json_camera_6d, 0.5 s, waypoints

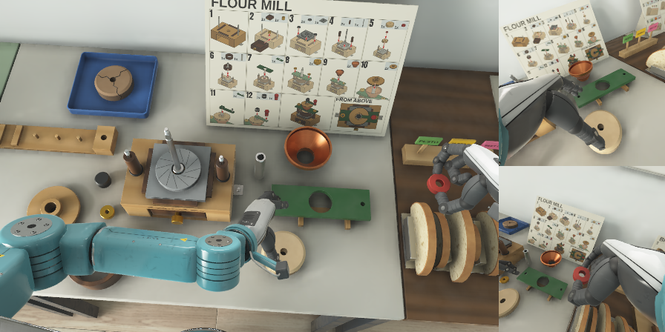R 299 31 717, -48 34 81, 8 -90 43, 18, tips 17 23 106, 17 68 108, 7 45 65. L 56 129 857, 40 42 81, -10 90 -42, 96, tips 15 12 123, 24 -105 124, 7 -106 125. Base. Camera 918, 2 -42 -91
{"right": {"position": [0.299, 0.031, 0.717], "rotation": [-0.874, -0.266, -0.406, 0.075, -0.901, 0.428], "gripper": 0.018, "thumb": [0.017, 0.023, 0.106], "index": [0.017, 0.068, 0.108], "middle": [0.007, 0.045, 0.065]}, "left": {"position": [0.056, 0.129, 0.857], "rotation": [0.911, -0.087, -0.403, -0.098, 0.904, -0.417], "gripper": 0.096, "thumb": [0.015, 0.012, 0.123], "index": [0.024, -0.105, 0.124], "middle": [0.007, -0.106, 0.125]}, "base": [0.000, 0.000, 0.000]}

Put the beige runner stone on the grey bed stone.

{"right": {"position": [0.298, 0.030, 0.717], "rotation": [-0.874, -0.266, -0.407, 0.075, -0.901, 0.428], "gripper": 0.015, "thumb": [0.016, 0.024, 0.106], "index": [0.018, 0.064, 0.107], "middle": [0.007, 0.045, 0.065]}, "left": {"position": [0.070, 0.157, 0.864], "rotation": [0.909, -0.075, -0.410, -0.113, 0.902, -0.416], "gripper": 0.096, "thumb": [0.015, 0.013, 0.123], "index": [0.024, -0.106, 0.124], "middle": [0.007, -0.107, 0.125]}, "base": [0.000, 0.000, 0.000]}
